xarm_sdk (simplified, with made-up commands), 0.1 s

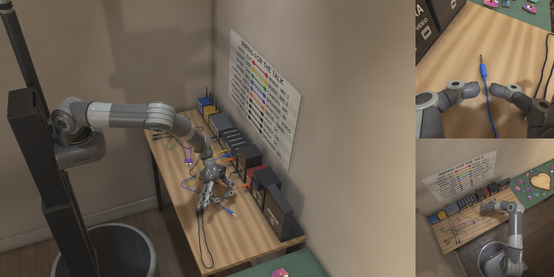R 620 -283 47, 12 -73 -68, -95 -28 13, 13, tips 0 -19 158, 30 124 157, 0 17 160, -30 125 157. Base. Camera 155 -1349 1382, 26 72 -64, 94 -35 -1
arm.set_servo_cartesian([619.9, -283.5, 47.2, 169.1, -46.5, -65.8])
arm.set_gripper_position(75)
arm.move_thumb(0.0, -19.5, 157.7)
arm.move_index(30.3, 124.3, 157.5)
arm.move_middle(0.0, 17.2, 159.9)
arm.move_ring(-30.3, 125.1, 156.7)
base.move(0.0, 0.0, 0.0)

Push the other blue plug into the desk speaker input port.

arm.set_servo_cartesian([622.2, -294.9, 41.0, 169.1, -46.5, -65.3])
arm.move_thumb(0.0, -19.5, 157.4)
arm.move_index(30.3, 124.9, 157.0)
arm.move_middle(0.0, 17.5, 160.0)
arm.move_ring(-30.3, 125.0, 156.8)
